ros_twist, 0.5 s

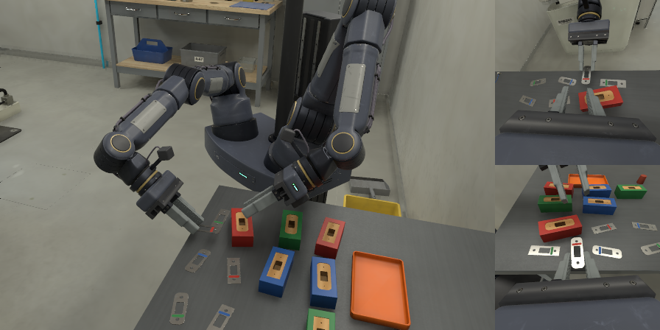R 489 291 33, -46 64 -61, 76 65 10, 24. L 412 378 93, 70 -41 -58, -66 -68 -32, 34. Camera 857 903 578, -55 -67 -49, -79 61 5

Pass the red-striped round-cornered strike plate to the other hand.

right_twist: {linear: {x: -0.035, y: 0.079, z: 0.085}, angular: {x: 0.37, y: -0.32, z: 0.15}}
right_gripper: {position: 0.022}
left_twist: {linear: {x: 0.005, y: 0.009, z: 0.010}, angular: {x: 0.05, y: -0.07, z: -0.02}}
left_gripper: {position: 0.034}
